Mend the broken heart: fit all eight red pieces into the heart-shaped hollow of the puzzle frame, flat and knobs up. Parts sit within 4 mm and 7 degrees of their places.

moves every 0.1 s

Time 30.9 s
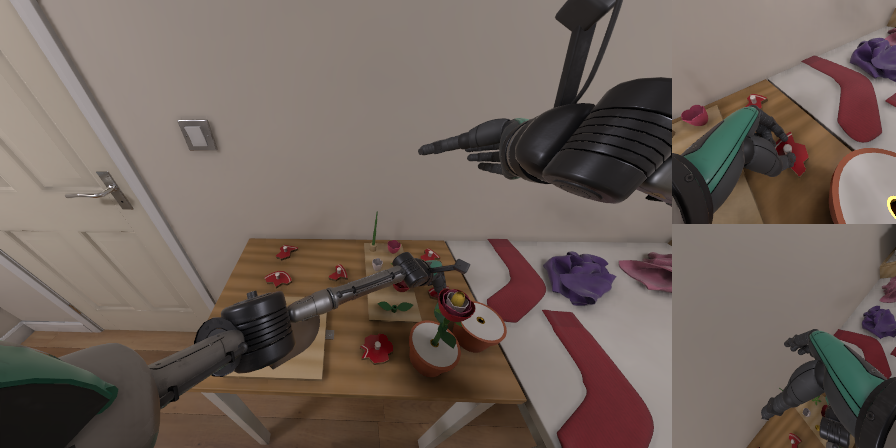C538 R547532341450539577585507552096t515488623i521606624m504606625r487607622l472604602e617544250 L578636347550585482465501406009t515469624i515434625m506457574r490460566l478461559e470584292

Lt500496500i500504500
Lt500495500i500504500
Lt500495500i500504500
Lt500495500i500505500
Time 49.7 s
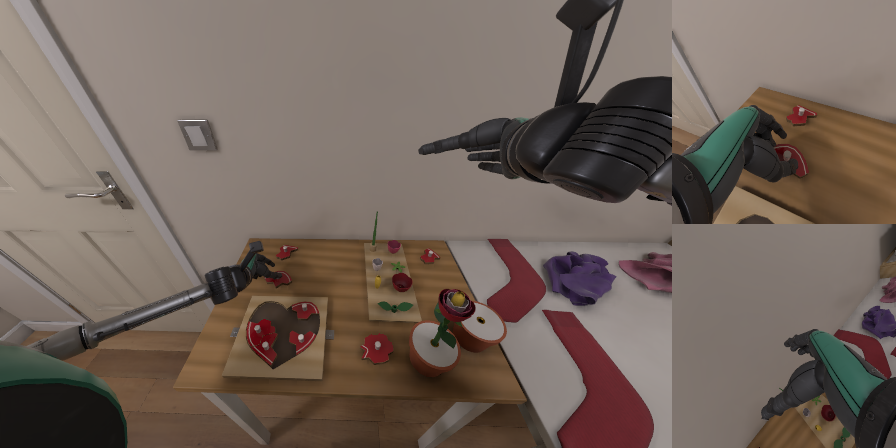C538 R547532341450539577585507552096t515488623i521606624m504606625r487607622l472604602e617544250 L453632365554575537557499418023t515480624i515427625m506456574r490460566l478461559e387572264

L501503499t500497500i500502500
L502507498499500500500t500495500i500504500
L501510498t500495500i500504500
L500510499t500495500i500504500
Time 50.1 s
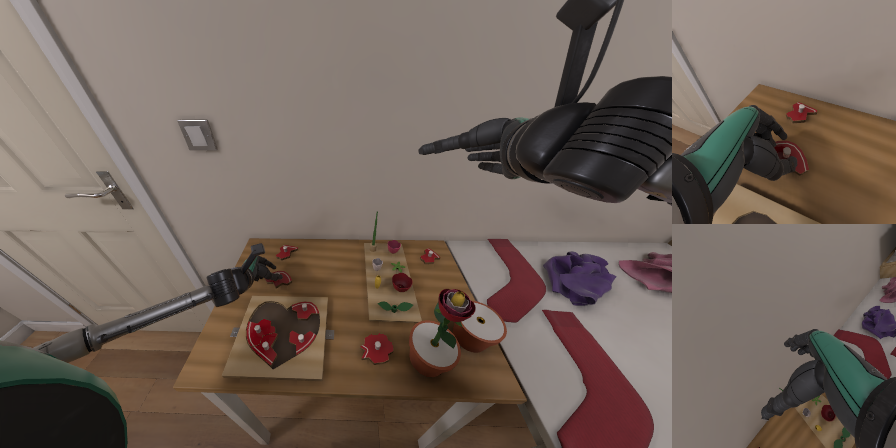C538 R547532341450539577585507552096t515488623i521606624m504606625r487607622l472604602e617544250 L453634364554576537557499418017t515476624i515430625m506456574r490460566l478461559e388574264

L500508499t500496500i500504500
L500504500t500496500i500504500
Lt500496500i500504500
Lt500496500i500505500
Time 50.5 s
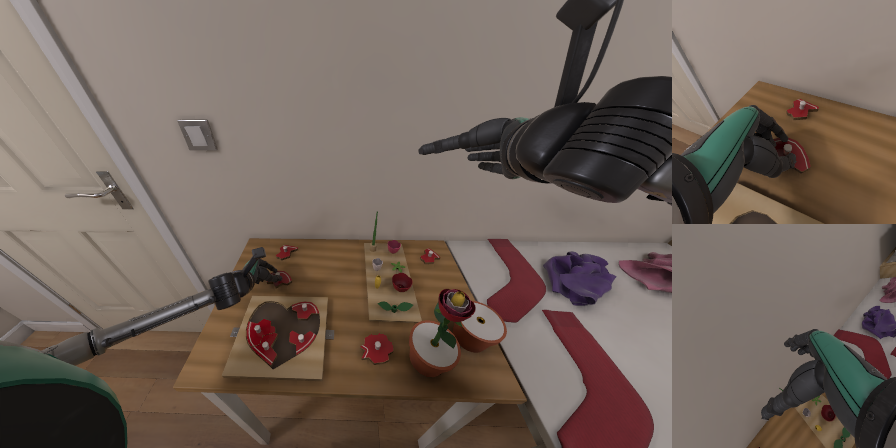C538 R547532341450539577585507552096t515488623i521606624m504606625r487607622l472604602e617544250 L453636364554576537557499418010t516471624i515435625m506456574r490460566l478461559e389575264

Lt499496500i500505500
Lt499496500i500505500
Lt500495500i501505500
L500500500t500495500i501505500
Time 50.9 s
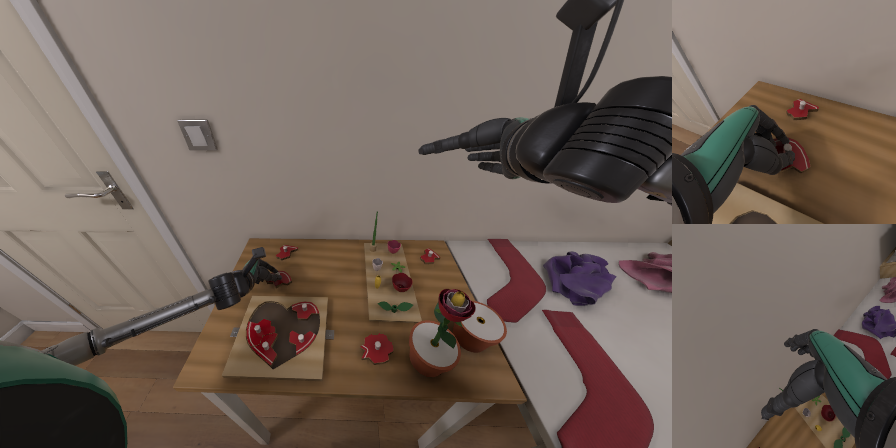C538 R547532341450539577585507552096t515488623i521606624m504606625r487607622l472604602e617544250 L453636364554576537557499418004t515466625i516440626m506456574r490460566l478461559e389575264

Lt500497499i500504499
Lt501495498i501506498m500500497r500500497l501500498
hold
Lt501491498i501507498m500500497r500500497l501500497
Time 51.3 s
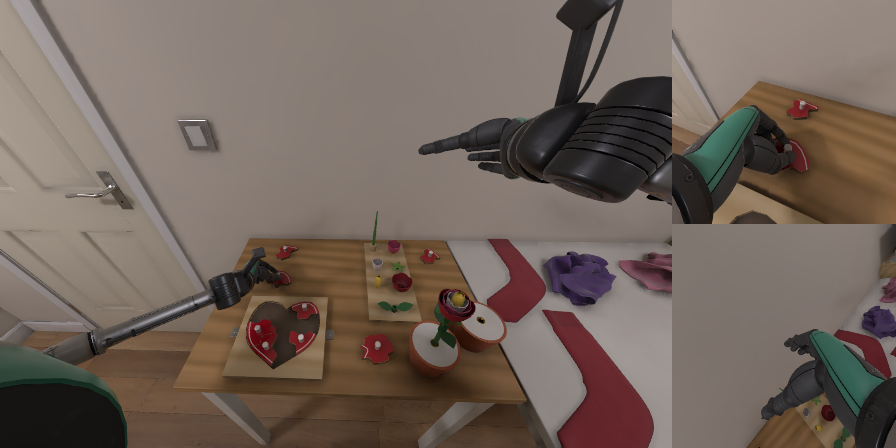C538 R547532341450539577585507552096t515488623i521606624m504606625r487607622l472604602e617544250 L453636364554576537557499418003t515466625i516441626m506456572r490460564l479461558e389575264

L500498500m500500497r500500497
L500492500
L500483500t500493498i501508498m500500497r500499498l500499498
L500475497500498500500
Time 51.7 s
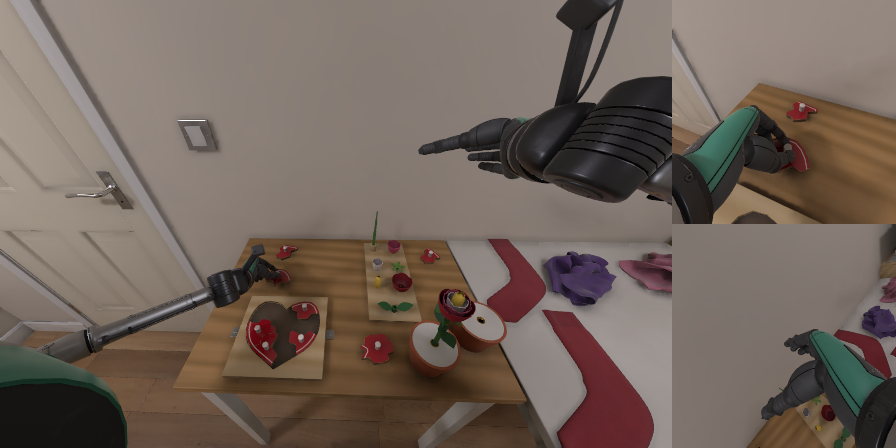C538 R547532341450539577585507552096t515488623i521606624m504606625r487607622l472604602e617544250 L453633364554576537557499418002t515465625i516441626m507456568r490460561l479460555e388573264

L500473491500494500500
L500481482500488500500t501492498m500500499r500499498
L500490475500484500500e499502493
L500497472500482500500e502509492
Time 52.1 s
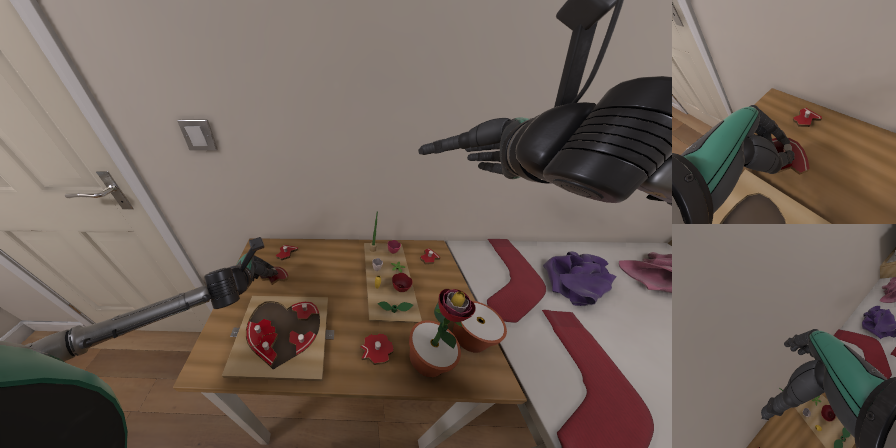C538 R547532341450539577585507552096t515488623i521606624m504606625r487607622l472604602e617544250 L453625358548576544569499428002t514465625i516441626m507456567r490459559l479460554e386571262

L499499471500481500500e506515491
L500500471500480500500e509520490
L500500471500480500500
L501501470500480500500
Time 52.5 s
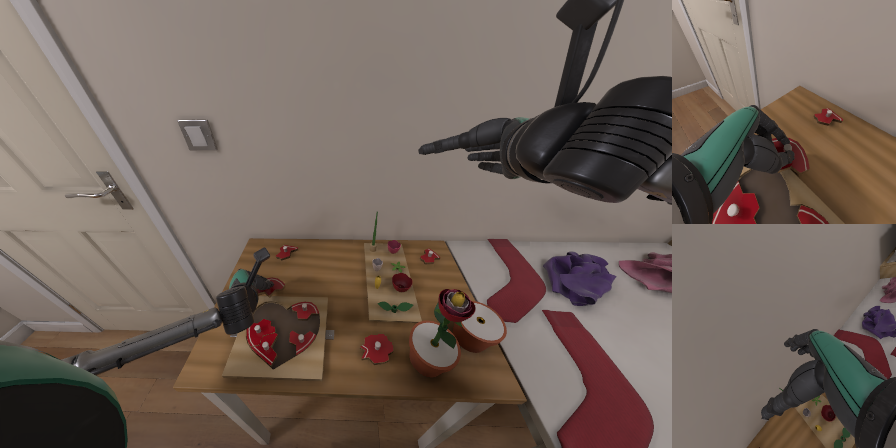C538 R547532341450539577585507552096t515488623i521606624m504606625r487607622l472604602e617544250 L452625346533576556587498451002t514465625i516441626m507456567r490459559l479460554e389578258

L501502471500481500500
L501506475500483500500
L500511481500487501500
L500515488500492501500
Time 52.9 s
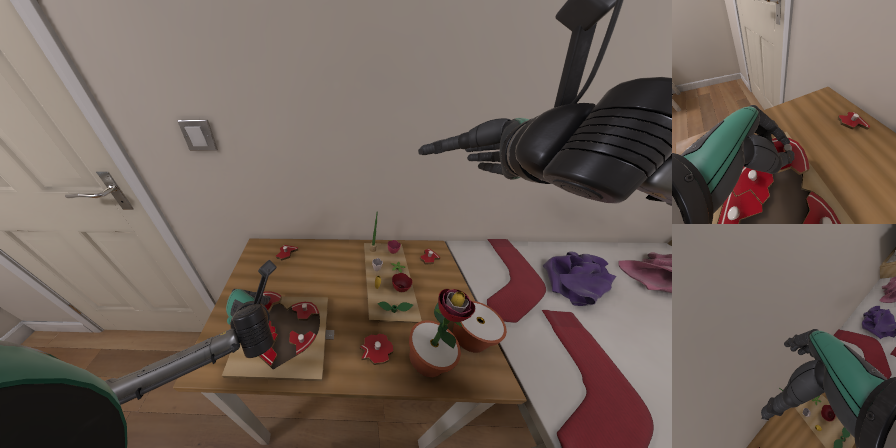C538 R547532341450539577585507552096t515488623i521606624m504606625r487607622l472604602e617544250 L451627336519576562596498473002t514465625i516441626m507456567r490459559l479460554e395587253

L500515494500496500500e506506498
L500509498
hold
hold
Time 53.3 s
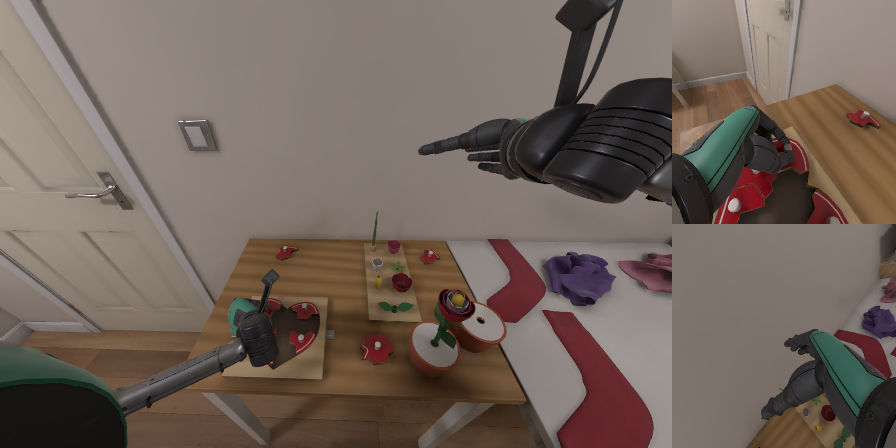C538 R547532341450539577585507552096t515488623i521606624m504606625r487607622l472604602e617544250 L451631334517576563597498477002t514465625i516441626m507456567r490459559l479460554e397589253

hold
L501500499500497500500
L502501499500495500500e511512495
L502502499e511512492
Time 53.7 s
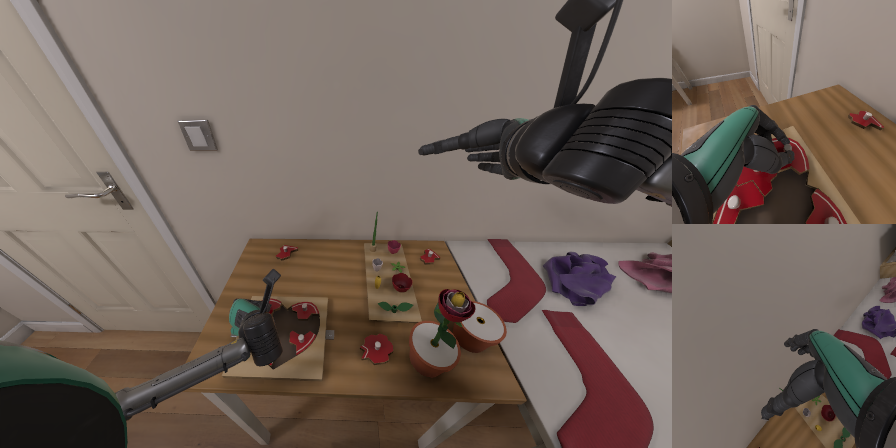C538 R547532341450539577585507552096t515488623i521606624m504606625r487607622l472604602e617544250 L451631334514576564598498480002t514465625i516441626m507456567r490459559l479460554e399591252

L500502499e506507493
L499502500
L500503500t502492498
L500504500
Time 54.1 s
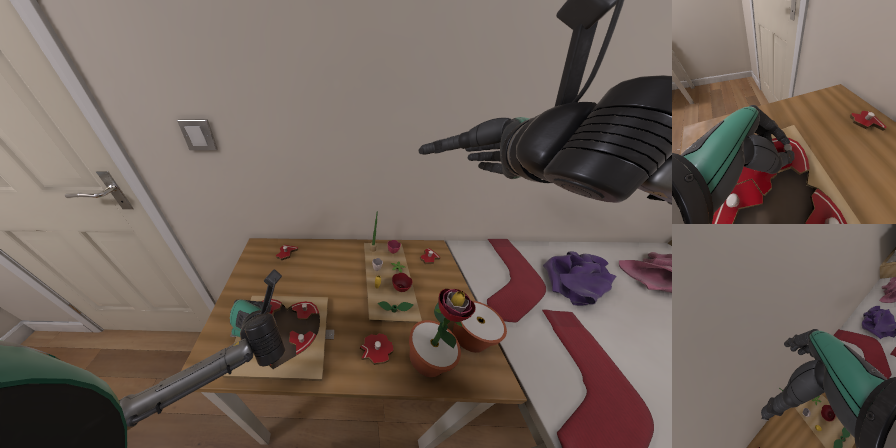C538 R547532341450539577585507552096t515488623i521606624m504606625r487607622l472604602e617544250 L451632334514576564598498481002t515465625i516441626m507456567r490459559l479460554e400593250

L500504500
hold
hold
hold
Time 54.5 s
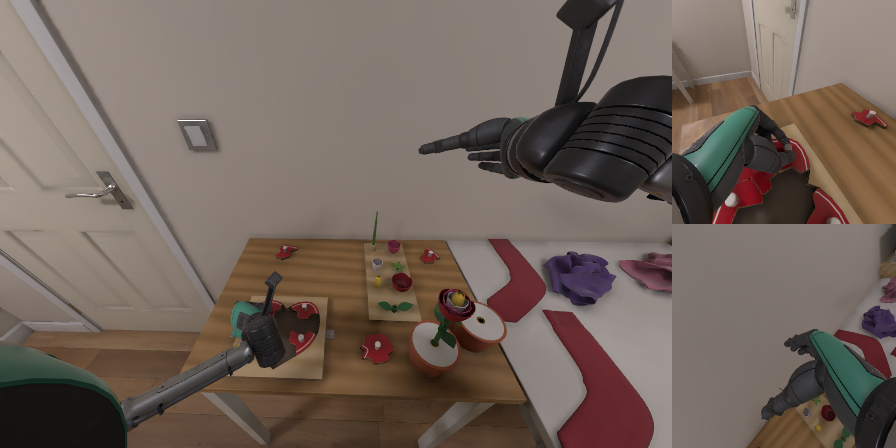C538 R547532341450539577585507552096t515488623i521606624m504606625r487607622l472604602e617544250 L451634334514576564598498481002t515465625i516441626m507456567r490459559l479460554e400593250

L499501500501500501500
L499502500
L499503500501500501500
L500503500
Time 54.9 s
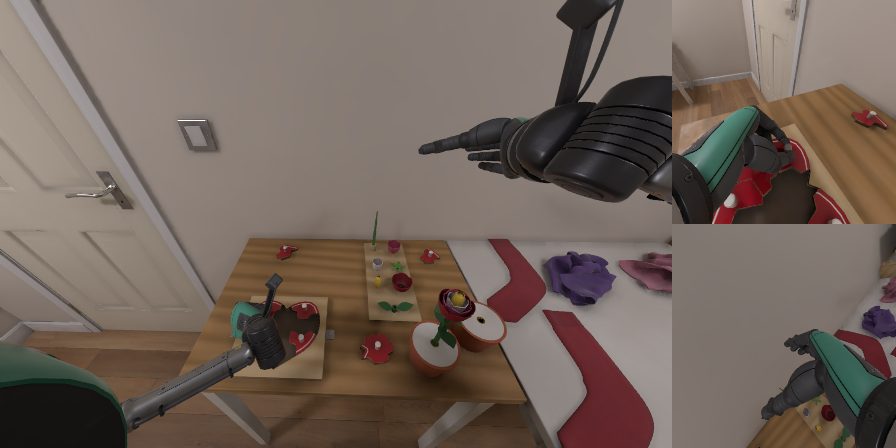C538 R547532341450539577585507552096t515488623i521606624m504606625r487607622l472604602e617544250 L451634334513575565598500481002t515465625i516441626m507456567r490459559l479460554e401593250

L500502499
hold
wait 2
L500500500t501496499i501504499
L500501500t499500500i500501500
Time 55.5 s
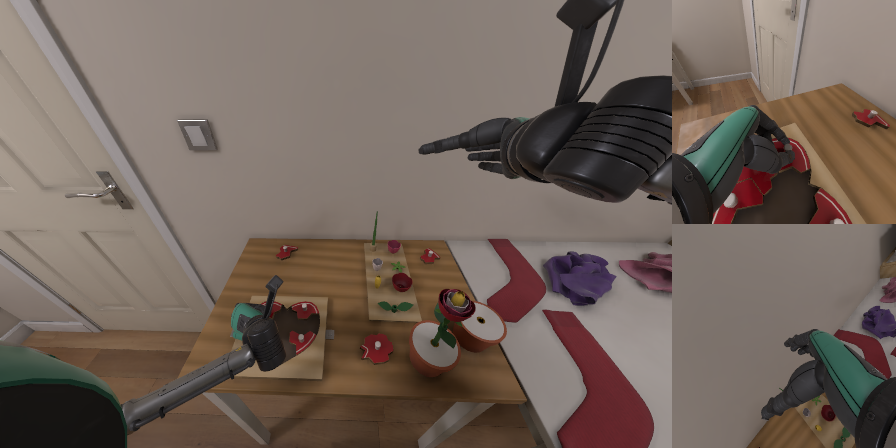C538 R547532341450539577585507552096t515488623i521606624m504606625r487607622l472604602e617544250 L451635334513575565598500481003t515466625i516441626m507456567r490459559l479460554e401593249

Lt500501500i500499500
Lt500502500i500498500
Lt500502500
Lt500503500i499497500
Lt500507499i499493499m500500502r500500502l500500502
Lt500505499i499494499m500502504l500501504
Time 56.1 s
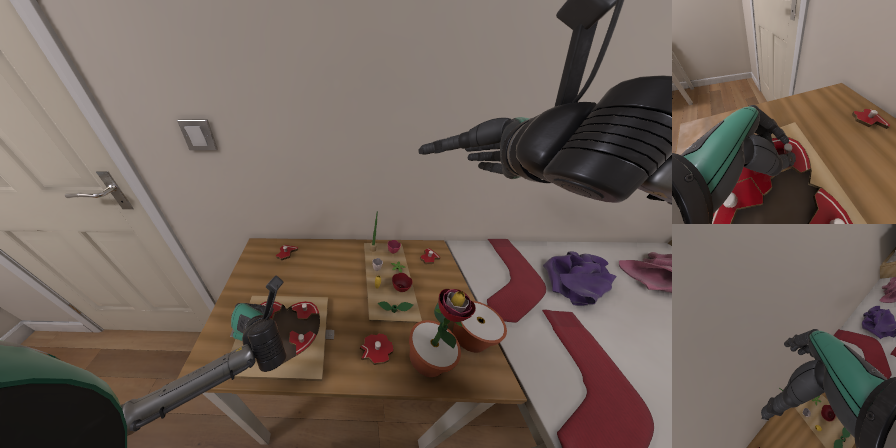C538 R547532341450539577585507552096t515488623i521606624m504606625r487607622l472604602e617544250 L451635334513575565598500481009t515470625i515437626m507456567r490459559l479460554e401593249

Lm500501504l500501504
L500498500t500501500m500501504r500500502
L500492500t500506500i500494500l500500502
L500485502m500500502r500500502
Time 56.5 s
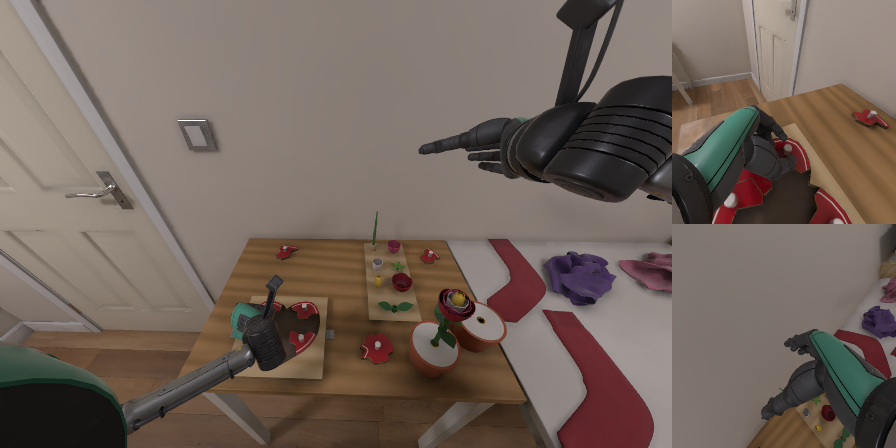C538 R547532341450539577585507552096t515488623i521606624m504606625r487607622l472604602e617544250 L451634334513575565598500481016t515475624i515431625m507457572r490459562l478461558e401593250

L501482512m499499502r500500502
L501484525500501500500
L502491539r500500502e510503523
L502496548500501500500l501500500e515504527
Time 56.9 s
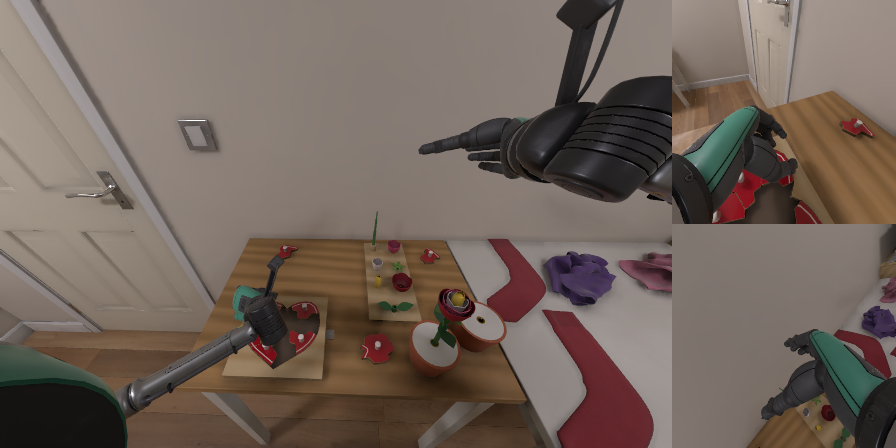C538 R547532341450539577585507552096t515488623i521606624m504606625r487607622l472604602e617544251 L451628344513575565598500480023t515479624i515427625m506457574r490459564l478461559e403594256

L502499551499502500500r500501501e518504528
L502500551r500501501e519503528
L502500551500502499500e520501529
L502499552e521499529
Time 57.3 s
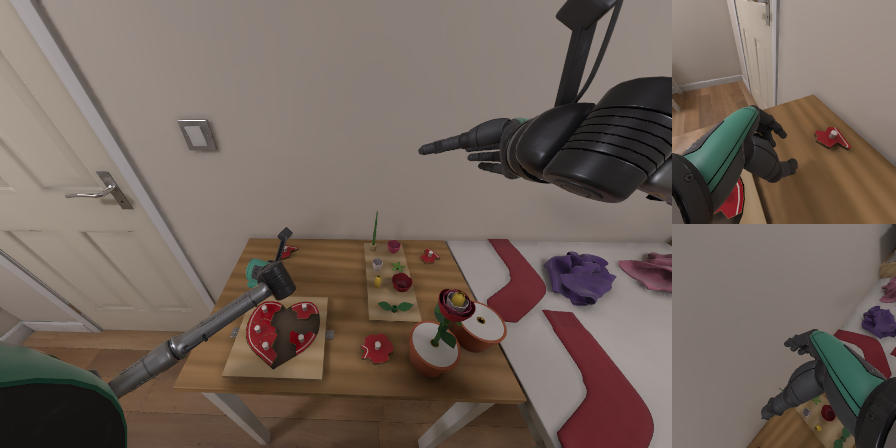C538 R547532341450539577585507552096t515488623i521606624m504606625r487607622l472604602e617544250 L452628366515576563597499478023t515479624i515427625m506457574r490460566l479461559e411595268

L502499552500502499500e522497530
L502500551e523495530
L501502545500502500500
L501505536
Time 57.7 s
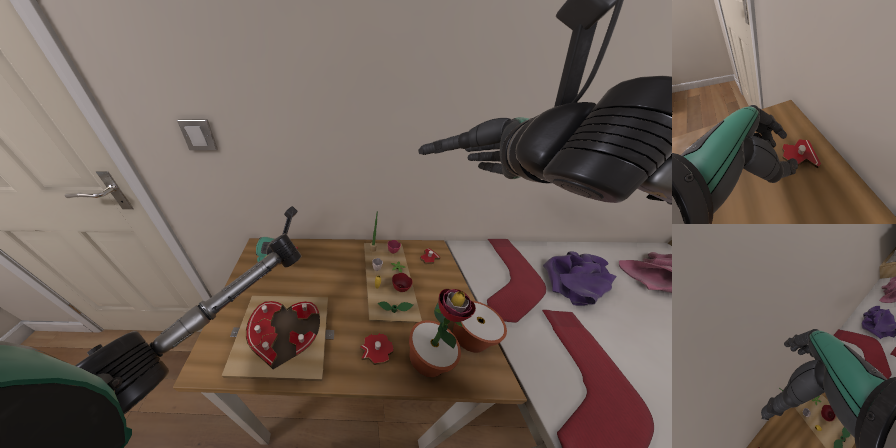C538 R547532341450539577585507552096t515488623i521606624m504606625r487607622l472604602e617544250 L453628385517576563597498476023t515479624i515427625m506457574r490460566l479461559e421593280

L501508523
L501510513
L500507505
hold
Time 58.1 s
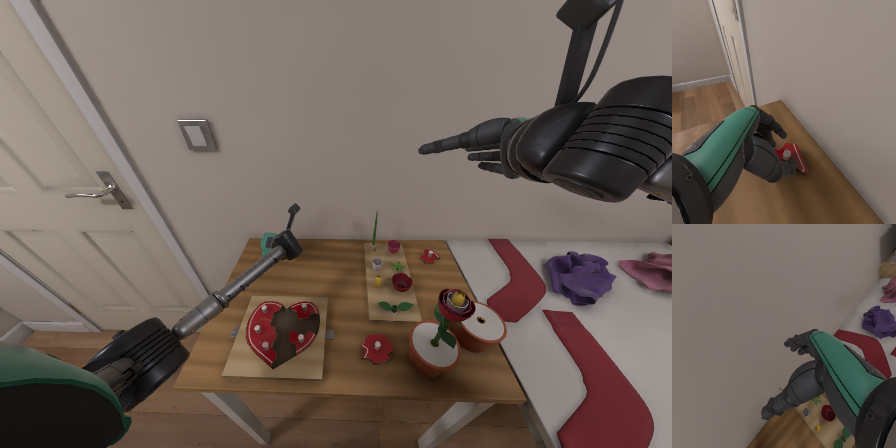C538 R547532341450539577585507552096t515488623i521606624m504606625r487607622l472604602e617544250 L454632394517576563597499475023t515479624i515427625m506457574r490460566l479461559e426592284

hold
L501503499t500498500i500503500
L501507500500501500500t500496500i500505500
L501510500t500496500
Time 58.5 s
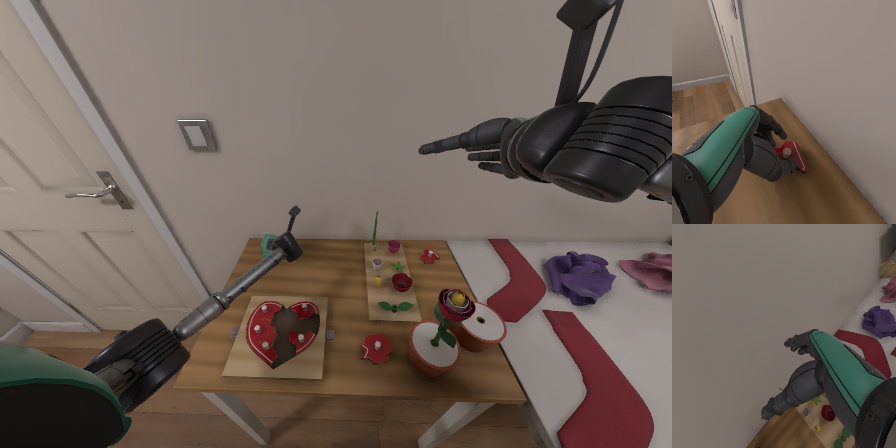C538 R547532341450539577585507552096t515488623i521606624m504606625r487607622l472604602e617544250 L454634394518576563597499474019t515477624i515430625m506457574r490460566l479461559e426593284

L500510499t500496500i500505500
L500507499t500497500i500505500
L500504500t500497500i500505500
Lt500497500i500505500
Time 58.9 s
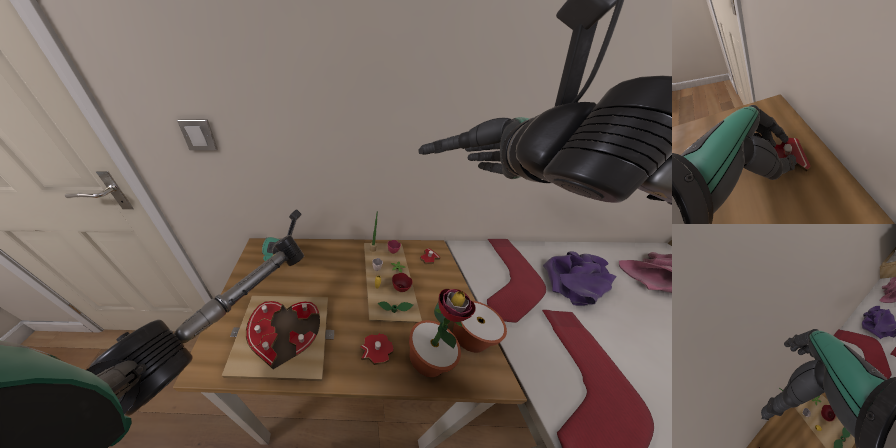C538 R547532341450539577585507552096t515488623i521606624m504606625r487607622l472604602e617544250 L454636394518576563597499474012t515473624i515435626m506457574r490460566l479461559e427593284

Lt500496500i500505500
Lt500496500i500505500
Lt500496500i500506500
Lt500496500i501506500
